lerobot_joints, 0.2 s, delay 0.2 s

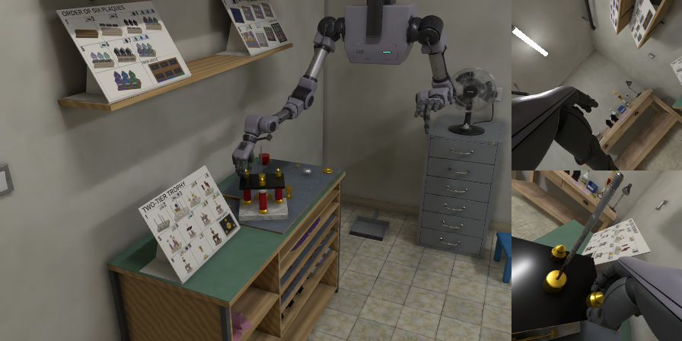R joints 22 13 63 12 -50 1, 596 -403 179, -1 -1 -100, 99 -11 -1, 24, tips 13 28 124, 22 68 125, 5 66 125, -11 40 63, -27 38 56. L joints -30 12 136 0 -20 0, 420 286 427, 76 4 -65, -65 20 -73, 96, tips 15 12 123, 26 -105 124, 5 -106 125, -16 -106 122, -40 -102 103. Torso joints 681. Base. Camera 2245 535 975, -81 -44 -38, -46 89 -4
{"right_j1.pos": 22.4, "right_j2.pos": 13.4, "right_j3.pos": 62.9, "right_j4.pos": 11.6, "right_j5.pos": -49.6, "right_j6.pos": 0.5, "right_grip.pos": 25, "right_thumb_x.pos": 13.3, "right_thumb_y.pos": 27.9, "right_thumb_z.pos": 123.9, "right_index_x.pos": 22.3, "right_index_y.pos": 67.5, "right_index_z.pos": 124.9, "right_middle_x.pos": 5.0, "right_middle_y.pos": 66.1, "right_middle_z.pos": 125.0, "right_ring_x.pos": -11.4, "right_ring_y.pos": 40.3, "right_ring_z.pos": 63.1, "right_little_x.pos": -27.1, "right_little_y.pos": 37.8, "right_little_z.pos": 56.5, "left_j1.pos": -30.0, "left_j2.pos": 12.1, "left_j3.pos": 136.1, "left_j4.pos": 0.0, "left_j5.pos": -20.2, "left_j6.pos": 0.1, "left_grip.pos": 100, "left_thumb_x.pos": 15.0, "left_thumb_y.pos": 12.0, "left_thumb_z.pos": 123.1, "left_index_x.pos": 25.9, "left_index_y.pos": -105.4, "left_index_z.pos": 124.4, "left_middle_x.pos": 5.0, "left_middle_y.pos": -106.2, "left_middle_z.pos": 125.3, "left_ring_x.pos": -16.1, "left_ring_y.pos": -106.4, "left_ring_z.pos": 121.7, "left_little_x.pos": -39.7, "left_little_y.pos": -102.0, "left_little_z.pos": 103.2, "t1.pos": 680.9, "forward.pos": 0.0, "left.pos": 0.0, "turn_left.pos": 0.0}

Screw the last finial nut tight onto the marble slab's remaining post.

{"right_j1.pos": 32.1, "right_j2.pos": 20.1, "right_j3.pos": 50.2, "right_j4.pos": 46.4, "right_j5.pos": -60.3, "right_j6.pos": -54.6, "right_grip.pos": 4, "right_thumb_x.pos": 18.9, "right_thumb_y.pos": 61.7, "right_thumb_z.pos": 110.0, "right_index_x.pos": 21.3, "right_index_y.pos": 51.4, "right_index_z.pos": 119.7, "right_middle_x.pos": 5.0, "right_middle_y.pos": 50.1, "right_middle_z.pos": 117.8, "right_ring_x.pos": -11.3, "right_ring_y.pos": 40.2, "right_ring_z.pos": 62.2, "right_little_x.pos": -27.1, "right_little_y.pos": 37.7, "right_little_z.pos": 57.3, "left_j1.pos": -30.1, "left_j2.pos": 12.2, "left_j3.pos": 136.0, "left_j4.pos": -0.4, "left_j5.pos": -20.1, "left_j6.pos": 0.6, "left_grip.pos": 100, "left_thumb_x.pos": 15.0, "left_thumb_y.pos": 12.0, "left_thumb_z.pos": 123.1, "left_index_x.pos": 25.9, "left_index_y.pos": -105.4, "left_index_z.pos": 124.4, "left_middle_x.pos": 5.0, "left_middle_y.pos": -106.2, "left_middle_z.pos": 125.3, "left_ring_x.pos": -16.1, "left_ring_y.pos": -106.4, "left_ring_z.pos": 121.7, "left_little_x.pos": -39.7, "left_little_y.pos": -102.0, "left_little_z.pos": 103.2, "t1.pos": 680.7, "forward.pos": 0.1, "left.pos": 0.1, "turn_left.pos": 0.0}
